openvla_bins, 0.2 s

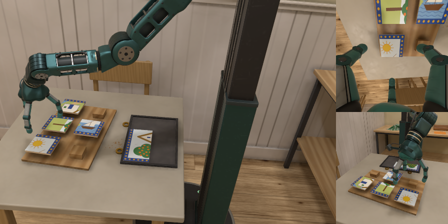R -469 21 1126, -7 82 56, 79 39 -47, 125, tips 0 -71 153, 61 35 153, -61 35 153. Base. Camera 1599, 7 -82 -56

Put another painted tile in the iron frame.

127 131 130 128 128 128 215 128 128 128 128 128 128 128 128 128 128 128 128
